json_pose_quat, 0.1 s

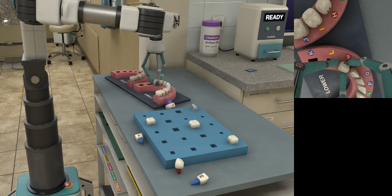R 540 -13 55, 1 -2 -100, 84 -55 1, 25, tips 0 -17 199, 16 10 199, -17 10 200. Base. Camera 66 -1328 527, 29 88 -37, 95 -31 2
{"arm": {"position": [0.540, -0.013, 0.055], "rotation": [0.009, 0.879, 0.476, -0.002], "gripper": 0.025, "thumb": [0.000, -0.017, 0.199], "index": [0.016, 0.010, 0.199], "middle": [-0.017, 0.010, 0.200]}, "base": [0.000, 0.000, 0.000]}

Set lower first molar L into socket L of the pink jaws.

{"arm": {"position": [0.541, -0.013, 0.055], "gripper": 0.033, "thumb": [0.000, -0.023, 0.199], "index": [0.020, 0.011, 0.199], "middle": [-0.021, 0.012, 0.200]}}
